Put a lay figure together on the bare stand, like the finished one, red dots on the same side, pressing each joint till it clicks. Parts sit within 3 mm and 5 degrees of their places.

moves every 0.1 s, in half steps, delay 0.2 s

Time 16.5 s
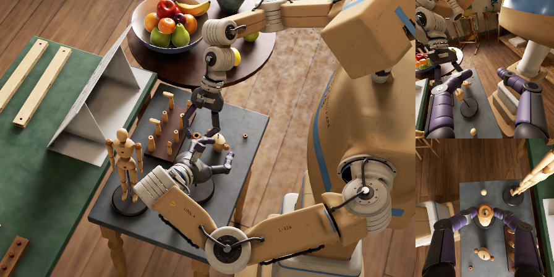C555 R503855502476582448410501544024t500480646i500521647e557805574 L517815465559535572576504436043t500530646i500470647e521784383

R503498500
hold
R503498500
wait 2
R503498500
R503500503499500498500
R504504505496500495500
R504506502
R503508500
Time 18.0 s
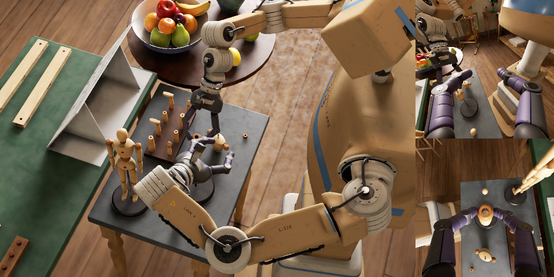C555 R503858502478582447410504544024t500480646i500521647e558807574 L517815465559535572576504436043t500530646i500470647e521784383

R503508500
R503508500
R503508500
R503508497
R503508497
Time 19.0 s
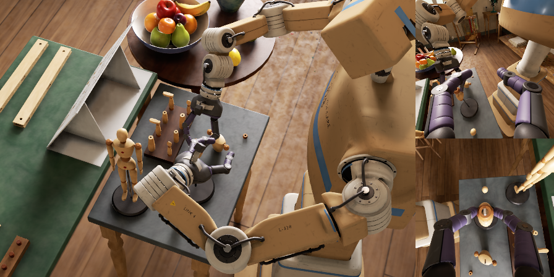C555 R503864502478582447410504544024t500480646i500521647e560810574 L517815465559535572576504436043t500530646i500470647e521784383

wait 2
Rt500502499i500497499
Rt500501500i500499500
Rt500498500i500502500
Rt500496500i500504500
Rt500489500i500510500
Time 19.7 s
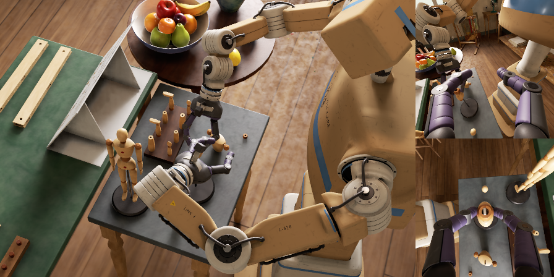C555 R504865502478582447410504544025t500479646i500521647e560810574 L517815465559535572576504436043t500530646i500470647e521784383

Rt500491500i500508500
Ri500505500
Rt500499500
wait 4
R505488506t500495500i500505500
R511470517
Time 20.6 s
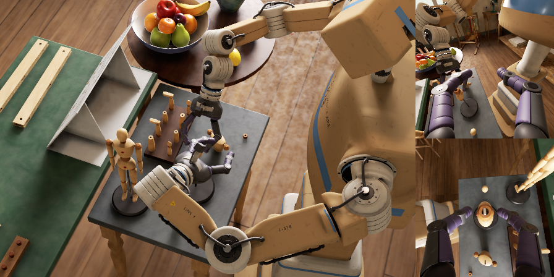C555 R503865502478582447410504544044t500470646i500530647e560810574 L517815465559535572576504436043t500530646i500470647e521784383

R512464524501492504500
R510472525503478513500t500499500
R507486528505464522500
R506500529506452526500
R504512530510442531500
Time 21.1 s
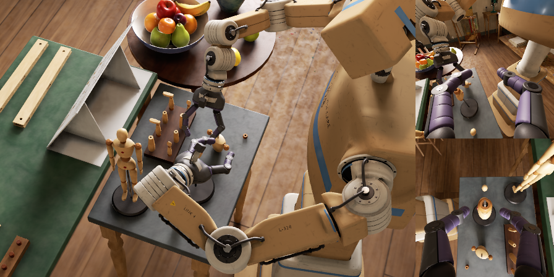C555 R505860508478581446406497534053t500465646i500534647e562807580 L517815465559535572576504436043t500530646i500470647e521784383

R503520532512438534500
R504526533512434537500
R506532536513428538500
R505534535513426538500e486478501
R505534535512424540500
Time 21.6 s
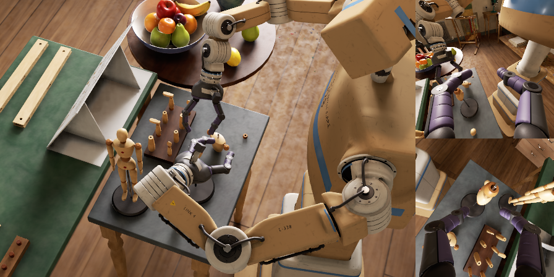C555 R506865516485581443409466476053t500465646i500535647e563804583 L517815465559535572576504436043t500530646i500470647e521784383

R507534533512424540500
R510534531512422540500
R508534529512422540500
R509534526509422539500
R512536527508420538500
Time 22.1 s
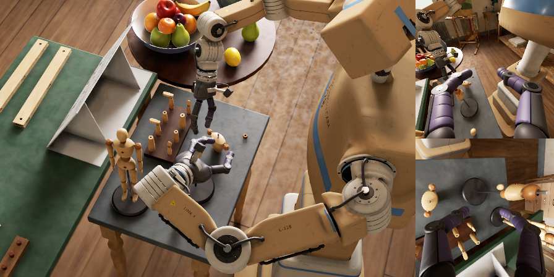C555 R507875526495583445464447423053t500465646i500535647e558799582 L517815465559535572576504436043t500530646i500470647e521785383

R512534527506420536500
R513532525506420536500
R513532523505418535500
R515534521504420533500
R515532521504420533500
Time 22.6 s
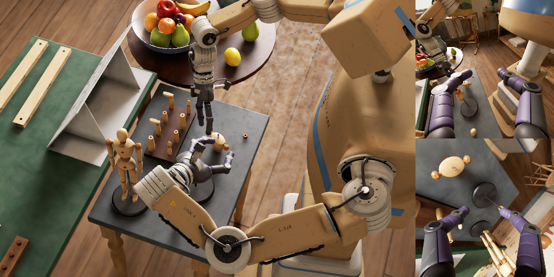C555 R510886533506586450544453424053t500465646i500535647e552796575 L517815465559535572576504436043t500530646i500470647e521785383

R518532522503420532500
R519532520501418530500
R520530518500418528500
R518528516499420527500
R517528514499426524500
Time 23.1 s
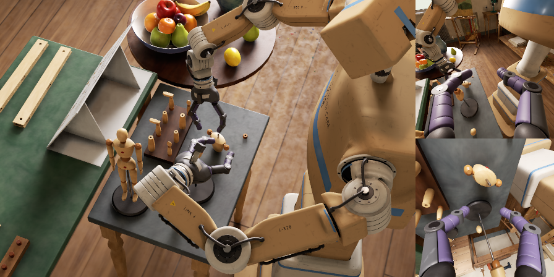C555 R514896540516590460595475481053t500465646i500535647e548797567 L517815465559535572576504436043t500530646i500470647e521785383

R517526512499430521500
R516522507500438518500
R517520504500444516500e498516476
R513516503501452514500e501520476
R511514501501458514500e501520479
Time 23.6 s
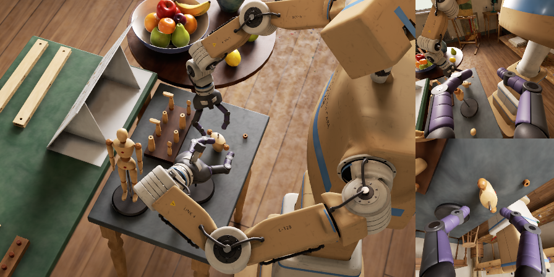C555 R518904543521593470590494544053t500465646i500535647e547799561 L517815465559535572576504436043t500530646i500470647e521785383

R510508500502470509500
hold
hold
R504496499
hold
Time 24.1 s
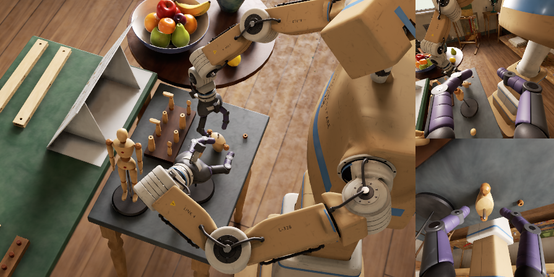C555 R519907544521595477575500567053t500465646i500535647e547801559 L517815465559535572576504436043t500530646i500470647e521785383

R507502496
R509514492498500501500
R511524491
R511526491
R512524493t500505500i500495500
R509516495
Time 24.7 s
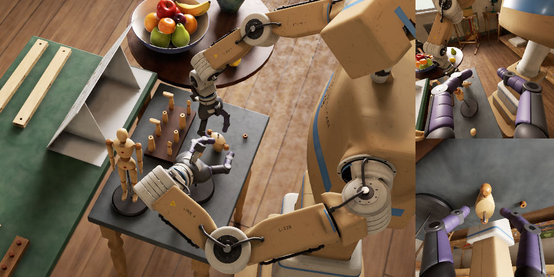C555 R520912542521595476575500567053t500465646i500535647e549806554 L517815465559535572576504436043t500530646i500470647e521785383

R507508496t500505500i500495500
R506502498t500505500i500495500
Rt500505500i500495500
Rt500505500i500495500
Rt500505500i500495500
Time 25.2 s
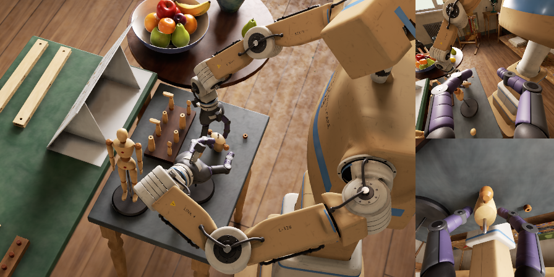C555 R521916541521595476575500567039t500472646i500528647e550809551 L517815465559535572576504436043t500530646i500470647e521785383

Rt500502500i500499500
Rt500509497i500485496
Rt500519493i500472489
Rt500526488i500462481
Rt500525489i500463482
Rt500526489i500463482
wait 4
R507492499
R509490498
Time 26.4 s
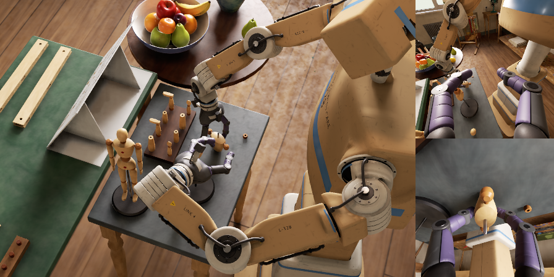C555 R521916541520595476575501567030t500478645i500524646e550809551 L517815465559535572576504436043t500530646i500470647e521785383

R507492499
hold
hold
R507482499
R507466499500502500500
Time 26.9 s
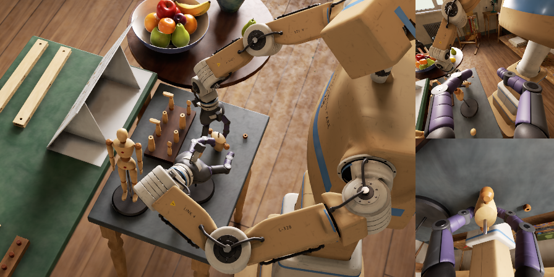C555 R521915541520595476575501567030t500478645i500524646e550808552 L517815465559535572576504436043t500530646i500470647e521785383

R503450497502510496500
R499436493501520492500
R499424486501528492500
R498416478499532493500
R496408470499532493500
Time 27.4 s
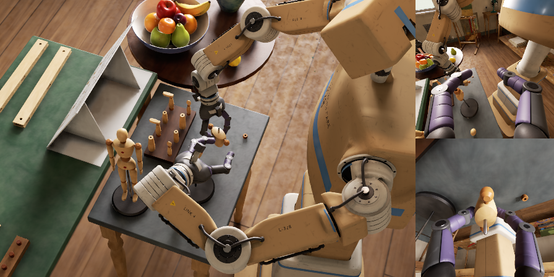C555 R521904540521595475581498558030t500478645i500524646e547797565 L517815465559535572576504436043t500530646i500470647e521785383

R494404464499532493500
R490400459501534494500
R489396455499536496500
R488398450497536497500
R485400447499536498500
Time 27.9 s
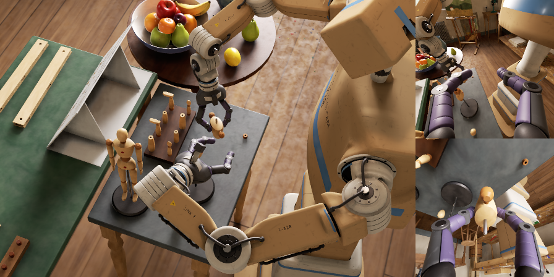C555 R517879531516594470595494530030t500478645i500524646e548784576 L517815465559535572576504436043t500530646i500470647e521785383

R484406446499534498500
R483412444500534500500
R480422444500532500500
R480434447501530502500e482460471
R479446450500530503500e482462471
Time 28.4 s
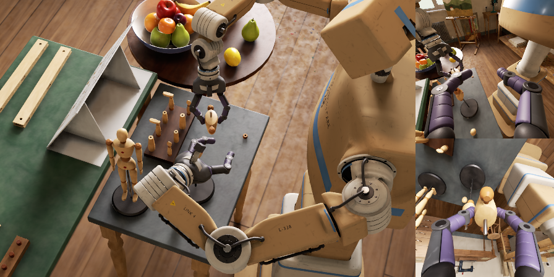C555 R512854516504594466600494497030t500478645i500524646e546775575 L517815465559535572576504436043t500530646i500470647e521785383

R478458454501528504500
R477478459505528506500
R482498468505526506500
R489500480502516506500
hold
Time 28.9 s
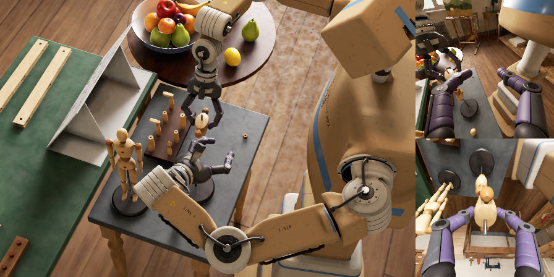C555 R505844504492595469595498470030t500478645i500524646e542769567 L517815465559535572576504436044t500530646i500470647e521784383

hold
R504498502
hold
hold
R501500502
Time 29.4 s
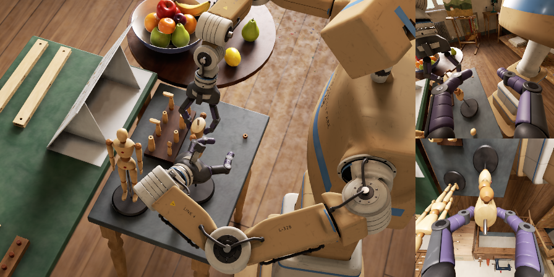C555 R504844502489595470594500466030t500478645i500524646e542770566 L517815465559535572576504436044t500530646i500470647e521784383

hold
R501500502
hold
hold
R506496501502500499500
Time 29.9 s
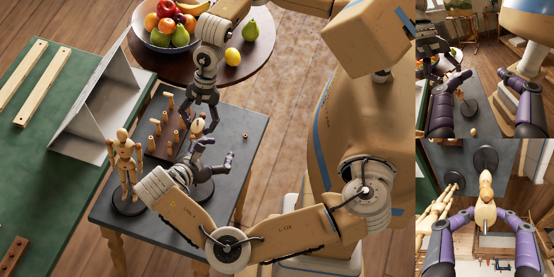C555 R503845502489595470594500466030t500478645i500524646e542770566 L517815465559535572576504436044t500530646i500470647e521784383

R503500500503502497500
R502502499503504497500
R502506499
R503506500
R504506502
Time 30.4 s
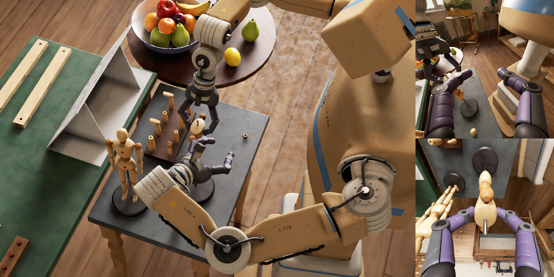C555 R503846502490595472593499464030t500478645i500524646e541770564 L517815465559535572576504436044t500530646i500470647e521784383

R504508502
R504508502
R503506500
R503506500
R504508502
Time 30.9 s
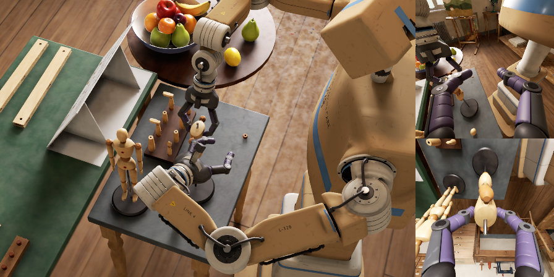C555 R503848502490595472593499464030t500478645i500524646e541772564 L517815465559535572576504436044t500530646i500470647e521784383

R504506502
R503506500
R503504500
R503496500
hold
